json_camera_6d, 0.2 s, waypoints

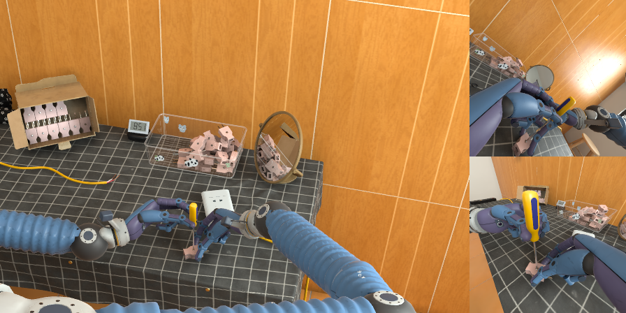R -85 220 1788, -64 69 34, -26 -61 74, 15, tips 17 19 145, 15 61 142, 7 37 67, -9 32 59. L -103 147 1726, 97 14 -20, -24 66 -72, 9, tips 16 -28 144, 22 -54 143, 7 -52 142, -9 -29 61. Camera 1936, 3 -77 -64
{"right": {"position": [-0.085, 0.220, 1.788], "rotation": [-0.719, -0.389, -0.576, -0.263, -0.615, 0.743], "gripper": 0.015, "thumb": [0.017, 0.019, 0.145], "index": [0.015, 0.061, 0.142], "middle": [0.007, 0.037, 0.067], "ring": [-0.009, 0.032, 0.059]}, "left": {"position": [-0.103, 0.147, 1.726], "rotation": [-0.033, -0.743, -0.669, -0.242, 0.655, -0.716], "gripper": 0.009, "thumb": [0.016, -0.028, 0.144], "index": [0.022, -0.054, 0.143], "middle": [0.007, -0.052, 0.142], "ring": [-0.009, -0.029, 0.061]}}

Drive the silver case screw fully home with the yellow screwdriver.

{"right": {"position": [-0.086, 0.220, 1.788], "rotation": [-0.719, -0.388, -0.576, -0.263, -0.615, 0.743], "gripper": 0.000, "thumb": [0.015, 0.029, 0.145], "index": [0.016, 0.052, 0.139], "middle": [0.007, 0.037, 0.066], "ring": [-0.009, 0.033, 0.059]}, "left": {"position": [-0.103, 0.149, 1.727], "rotation": [-0.033, -0.743, -0.669, -0.242, 0.655, -0.716], "gripper": 0.000, "thumb": [0.019, -0.054, 0.142], "index": [0.020, -0.038, 0.136], "middle": [0.005, -0.042, 0.137], "ring": [-0.009, -0.029, 0.061]}}
